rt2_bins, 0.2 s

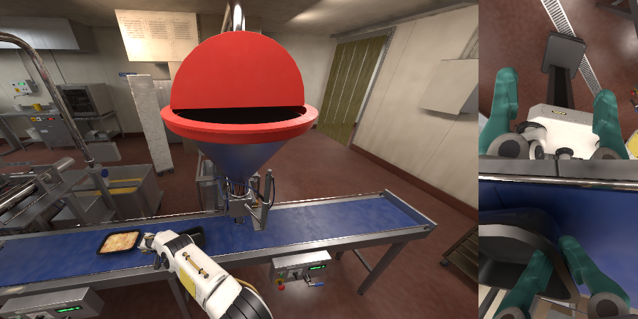R 596 -267 927, -2 -43 -90, 54 75 -37, 2. L 486 179 1447, 0 0 -100, 0 -100 0, 72. Camera -1 -73 1781, 52 -70 -49, -80 -60 0

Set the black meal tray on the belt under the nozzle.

0 124 122 128 128 128 130 255 128 128 128 128 128 128 0
